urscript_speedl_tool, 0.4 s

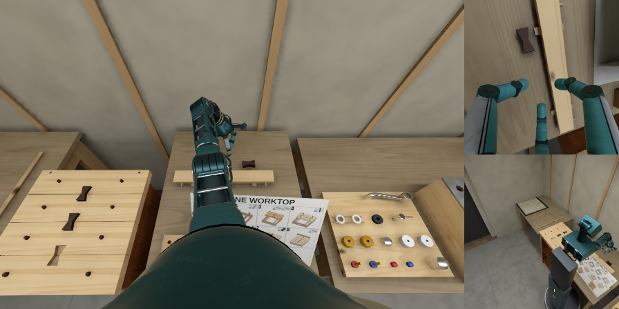R -27 688 517, 13 96 -23, -66 -9 -75, 51, tips 0 -34 152, 29 17 152, -29 17 153. Base. Camera 821, 0 82 58, 100 0 0

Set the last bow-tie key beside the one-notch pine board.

speedl(in_tool([0.119, -0.159, 0.104, -0.10, -0.20, 0.44]), a=5)
rq_move(167)
set_thumb([0.000, 0.000, 0.000])
set_index([0.000, 0.000, 0.000])
set_middle([0.000, 0.000, 0.000])
set_base([0.000, 0.000, 0.000])
